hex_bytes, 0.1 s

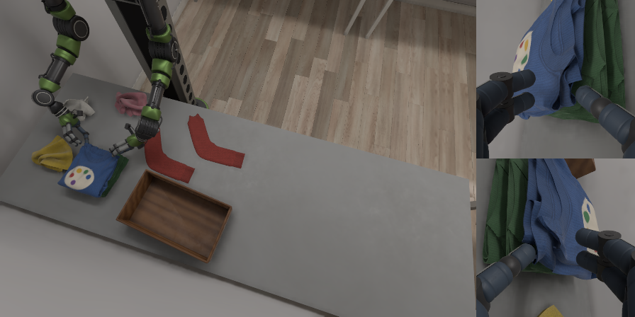R -734 965 430, 50 31 -81, -12 -90 -42, 36, tips 0 -27 146, 12 26 146, -12 26 146. L -556 965 378, -86 31 -41, 13 90 42, 36, tips 0 27 145, 12 -26 146, -12 -26 146. Base. Camera 1835, 1 94 34, 100 -1 0

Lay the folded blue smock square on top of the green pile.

80E7F57BF800800800B668008008008008008008008008008098097C3800800800B5E800800800800800800800800800800800800
